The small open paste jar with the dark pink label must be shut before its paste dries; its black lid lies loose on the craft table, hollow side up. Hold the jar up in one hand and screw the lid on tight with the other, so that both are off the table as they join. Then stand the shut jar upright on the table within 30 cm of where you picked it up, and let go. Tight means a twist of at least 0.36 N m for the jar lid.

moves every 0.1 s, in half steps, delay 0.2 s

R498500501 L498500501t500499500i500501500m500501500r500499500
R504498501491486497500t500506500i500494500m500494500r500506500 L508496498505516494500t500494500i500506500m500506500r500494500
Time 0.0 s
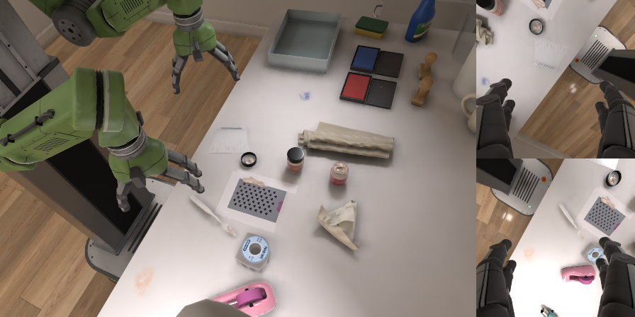C554 R445635333502600503598497518126t518426647i518574647m482574647r482426647e372599338 L463635410501600499401501483126t518574647i518426647m482426647r482574647e394601433

R515498502479466492500t500512500i500489500m500489500r500511500e503516503 L522492496511540486500t500488500i500512500m500512500r500488500e504500501
R526498503465448488500t500511500i500489500m500489500r500511500 L534488494516560478500t500489500i500512500m500512500r500488500
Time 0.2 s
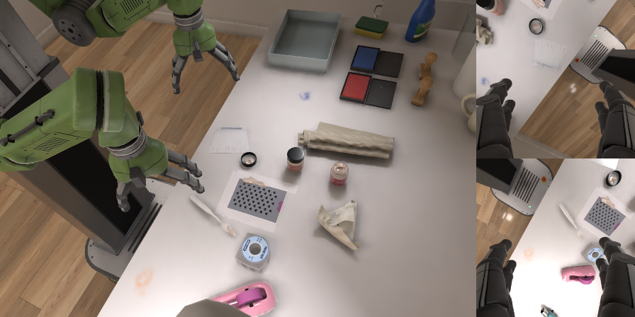C554 R445635333503600501597497522126t518428647i518572647m482572647r482428647e372600338 L463635410503600500401503488126t518572647i518428647m482428647r482572647e394601433

R530496503456436486500t500509499i500490499m500490499r500510499 L543486491522574475500t500491500i500511500m500511500r500489500
R533494505450432486500t500506500i500489500m500489500r500511500 L547484490527580471500t500494500i500511500m500511500r500489500
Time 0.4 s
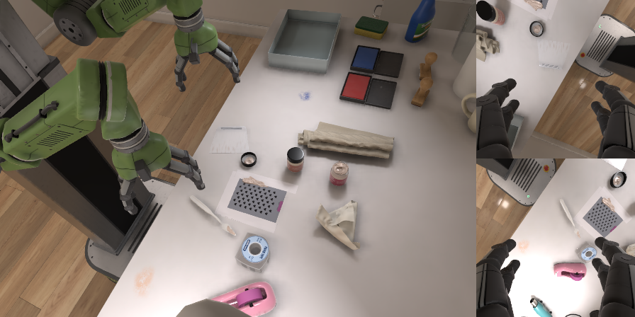C554 R447635333506600493594496535114t518435647i518565647m482565647r482435647e372601338 L466634410508600504400508504113t518565647i518435647m482435647r482565647e395601433

R535496506448432486500t500505500i500489500m500489500r500511500 L549484489533580469500t500495500i500511500m500511500r500489500
R536496508447434489500t500505500i500488500m500488500r500512500 L550482487534576469500t500495500i500511500m500511500r500489500
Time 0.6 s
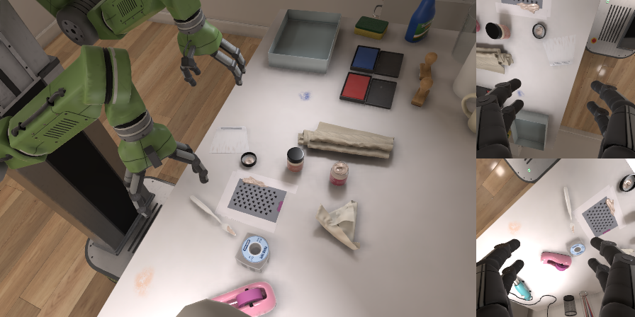C554 R451634333515596478581500558103t518440647i518559647m482559647r482441647e372603339 L472632409520598509407516534102t518560647i518441647m482441647r482559647e396602434

R534496509447438489500t500507500i500496500m500496500r500504500 L552482484536572468500t500493500i500511500m500511500r500489500
R532496509447442489500t500508500i500496500m500496500r500504500e468516491 L551484482538566468500t500492500i500504500m500504500r500496500e496512507
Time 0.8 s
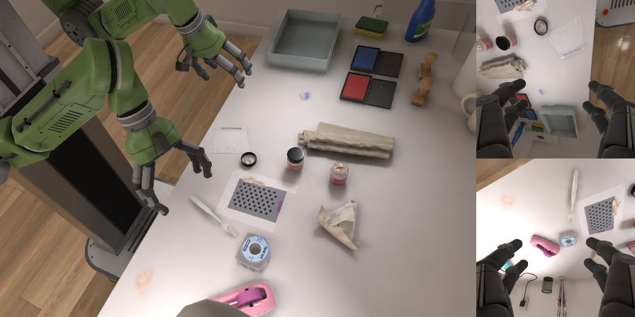C554 R456634333527590465564511576093t518443647i518552647m482552647r482448647e370606339 L478630408534593513424520562092t518556647i518449647m482449647r482551647e396604434

R532498509447444489500i500499500m500499500r500501500 L549484481538560468500t500491500i500505500m500505500r500495500
R528498510447446489500t500505500i500485499m500485499r500515499 L545486482538556468500t500491500i500504500m500504500r500496500
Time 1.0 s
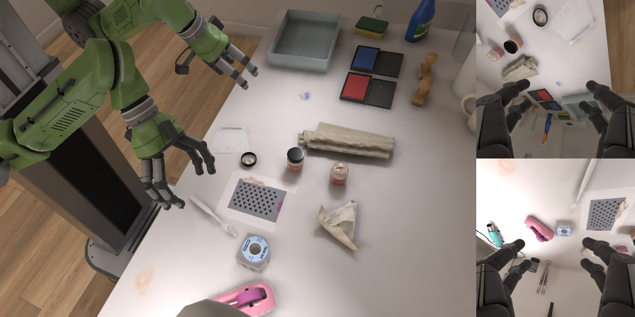C554 R461633334542577453542530586083t518449647i518548647m482548647r482452647e366609339 L486628405552584514451515586079t518551647i518455647m482455647r482545647e396607436

R526498511448450488500t500499500i500498500m500498500r500502500 L543486483536550468500t500499500i500506500m500506500r500494500
R524498511450454488500t500499500i500499500m500499500r500501500 L541486483536546468500t500489499i500523496m500523496r500477496
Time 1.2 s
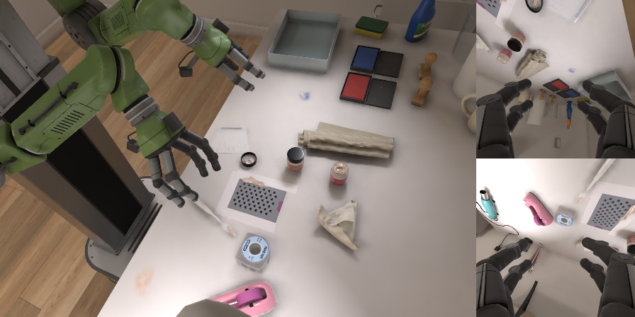C554 R464632335552568449529542586079t518452647i518547647m482547647r482453647e364610338 L490626404561578514467509594074t518546647i518456647m482456647r482544647e395608437

R522498512452456487500t500502500i500505500m500505500r500495500 L538486482536542468500t500499500i500500499m500500499r500500499
R519498513453456489500i500503500m500503500 L535488483536538468500t500494500i500503500m500503500r500497500
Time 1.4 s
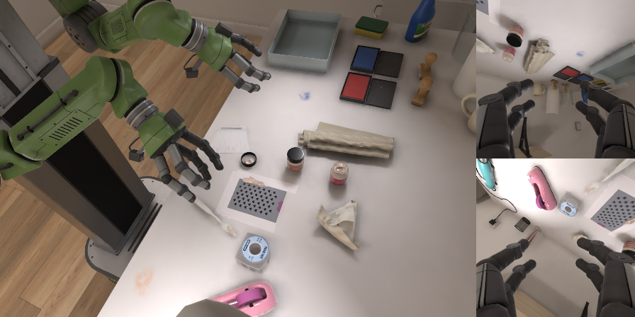C554 R468632336567553448512561578075t518452647i518543647m482543647r482457647e359612335 L496624401575565511490495599062t518543647i518464646m482464646r482536646e393611439

R519498515453458489500 L533488484536536468500t500502500i500489501m500489501r500511501
R518498518455460489500 L530488483534534469500
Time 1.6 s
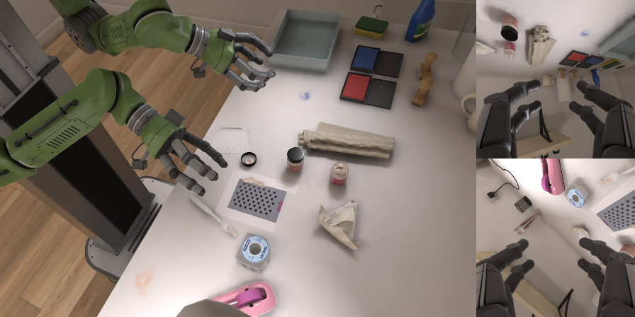C554 R471631338577541451503574567075t518454647i518544647m482544647r482456647e355614333 L501622399583555508503481598058t518540647i518465646m482465646r482535646e392612440

R514498519457462490500 L528488483533532469500
R512498517460464491500 L526488484532530467500
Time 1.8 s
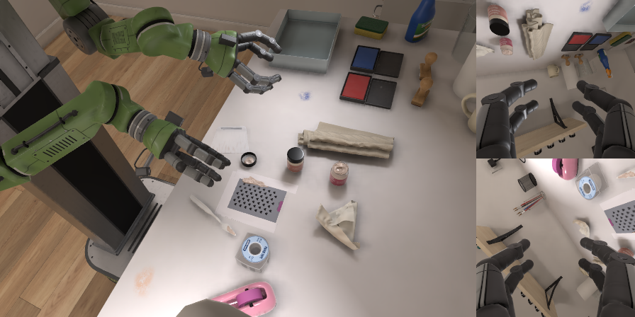C554 R473631340584533456498582557075t518454647i518545647m482545647r482455646e353614332 L504621397588547504511471595060t518539647i518463646m482463646r482537646e391613441

R512496517462464491500 L524488484532528467500
R511496522462466491500 L524490482530526468500
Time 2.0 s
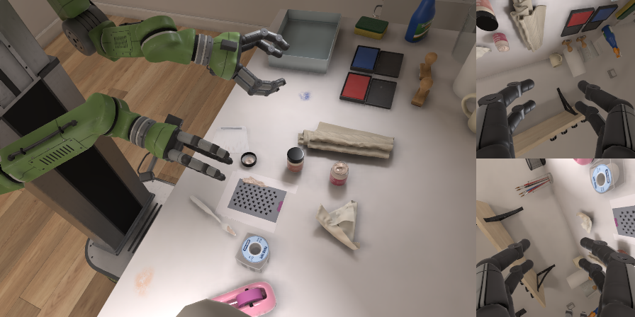C554 R475630342591521466493592539075t518455647i518545647m482545647r482455646e349615330 L508619394594533497519454587065t518541647i518460646m482460646r482540646e389615442

R509496524462466491500 L522488483528524469500
R509496522462468493500 L520486482528522469500
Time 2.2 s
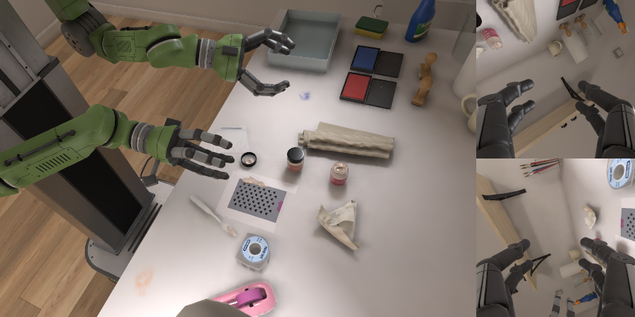C554 R476629345596514475492597524075t518455647i518545647m482545647r482455646e346615330 L511617392597522490521442578065t518541647i518459646m482459646r482541646e388616442

R509496522465468494500 L518486482528522469500
R508496525465468494500 L518486482526522469500
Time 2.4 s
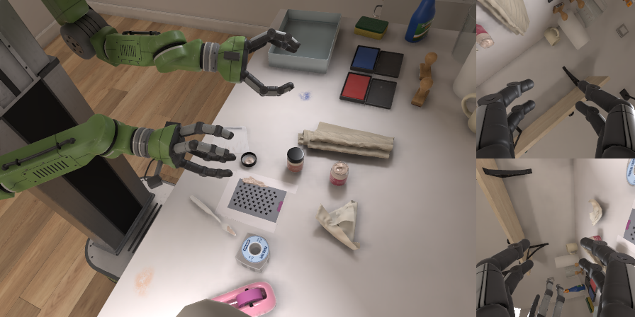C554 R477629347598510483492599512075t518455647i518545647m482545647r482455646e345616330 L512616390598515486520434572065t518541647i518459646m482459646r482541646e387616441

R508496525463470495500 L515486481524522468500
R508496525463470495500 L515484481524522468500
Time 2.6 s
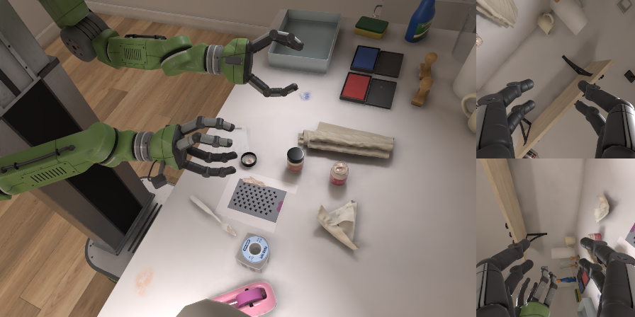C554 R479629351600505497494600494075t518455647i518545647m482545647r482455646e343615332 L515614387597503477517422561065t518541647i518459646m482459646r482541646e387618439

R506494525463470495500 L513486481524520470500
R506492525460468493500 L513484481524520468500
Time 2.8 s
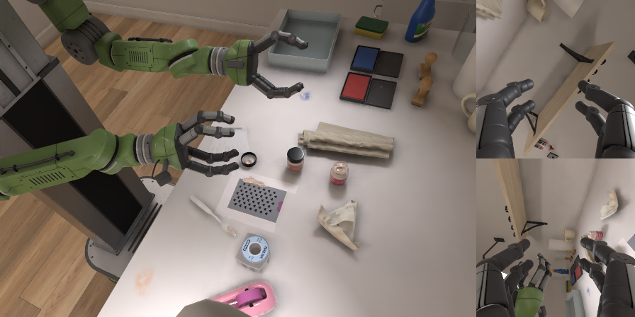C554 R480628354600504507498598479075t518455647i518545647m482545647r482455646e343615334 L517612385595494469511415552065t518541647i518459646m482459646r482541646e388619437

R506494525458468494500e510494518 L511486482524520468500
R505494524459470496500e513496517 L510484484526520467500
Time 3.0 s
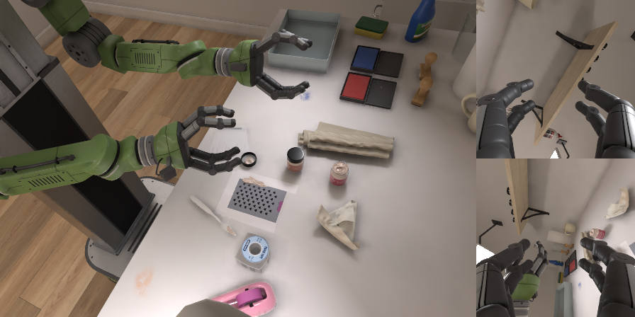C554 R480627357598503518503594465075t518455647i518545647m482545647r482455646e343614336 L518610383591486461504410543065t518541647i518459646m482459646r482541646e389620435

R505494524461470495500 L506484486526520467500
R503494524458468494500 L503484489526520467500
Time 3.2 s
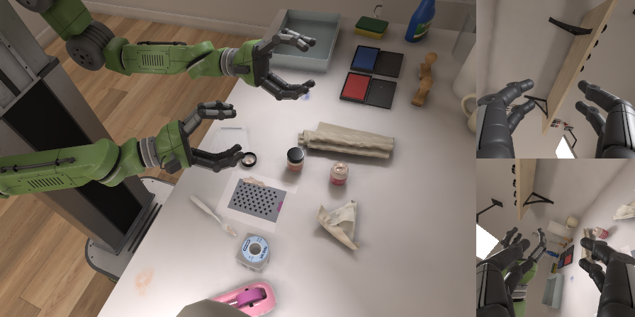C554 R481627360596505528510587451075t518455647i518545647m482545647r482455646e345613337 L519608381586479453496406535065t518541647i518459646m482459646r482541646e392620433

R503494522458468494500 L501484489528520467500
R502492520457468496500 L502482491529520466500
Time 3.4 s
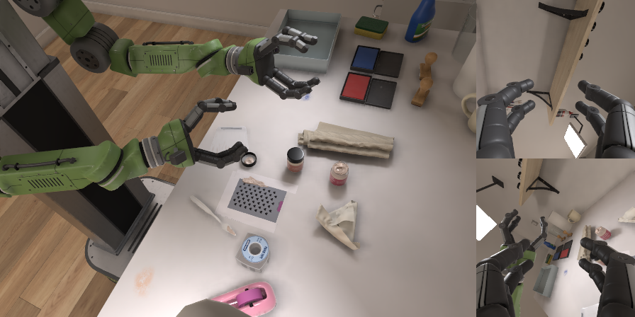C554 R481627362593507536516580443075t518455647i518545647m482545647r482455646e346613338 L520607379581475447489405528065t518541647i518459646m482459646r482541646e394621432

R500492521457466496500 L500482492529520466500
R499494519455466497500 L498482492531522464500
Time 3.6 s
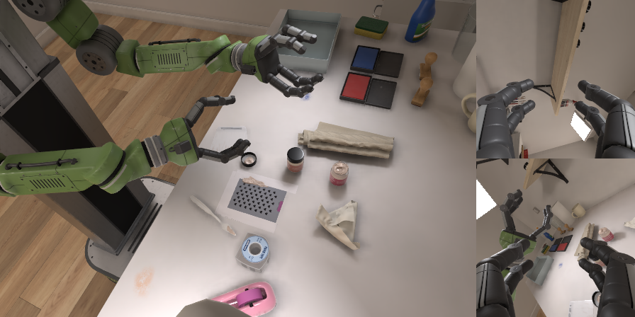C554 R482626365587514547527567431075t518455647i518545647m482545647r482455646e350613339 L520605378571471436475405517065t518541647i518459646m482459646r482541646e399622430

R499492517453466495500 L496484495534522460500
R496492516453464495500 L496482495536520460500
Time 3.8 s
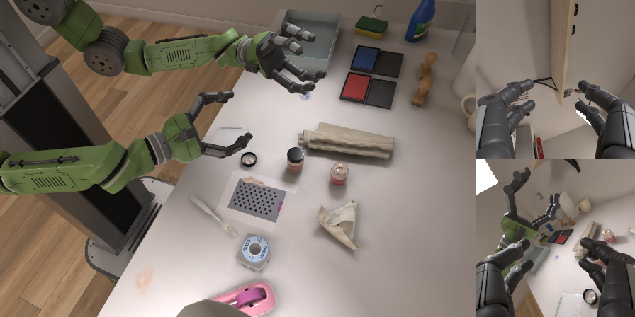C554 R481626368581521555537554424075t518455647i518545647m482545647r482455646e354613340 L519603377561469427463407508065t518541647i518459646m482459646r482541646e404623429

R494492514451462496500 L496482495536522460500
R491490513449462497500 L495482497537524457500
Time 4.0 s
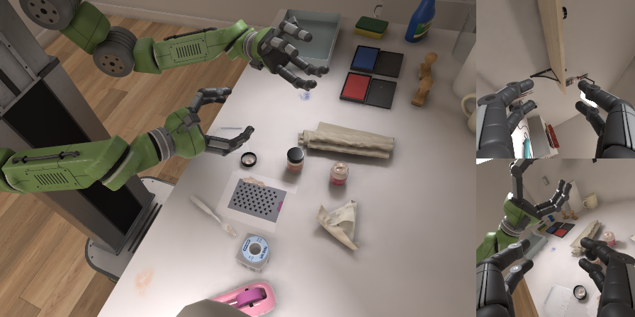C554 R481625369574530560548539422075t518455647i518545647m482545647r482455646e358612339 L519601376551471419450414499065t518541647i518459646m482459646r482541646e410623429

R491490513447462497500 L493480498541524454500
R491492511451466498500 L493480498542524454500
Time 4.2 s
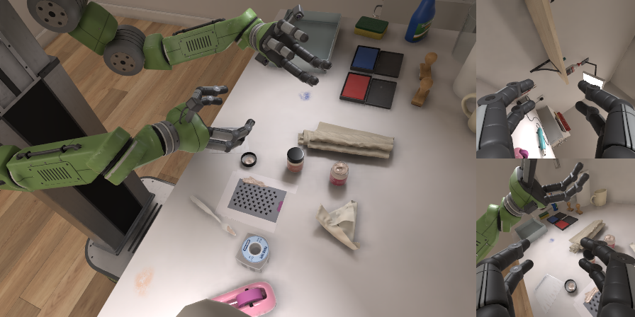C554 R480625371566541563560523423075t518455647i518545647m482545647r482455646e363611339 L518600376539476411436423493065t518541647i518459646m482459646r482541646e417622429

R490492507461472497500 L494482500542524454500
R491494505475482499500 L494482500544526451500
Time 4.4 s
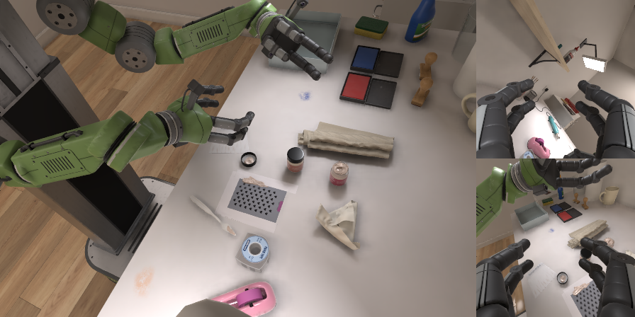C554 R480624372559550563568511427075t518455647i518545647m482545647r482455646e366610339 L518598375531482407426434489065t518541647i518459646m482459646r482541646e420622430

R494496502489492499500 L494480500545528449500
R498498501498498501500 L494480502545528447500
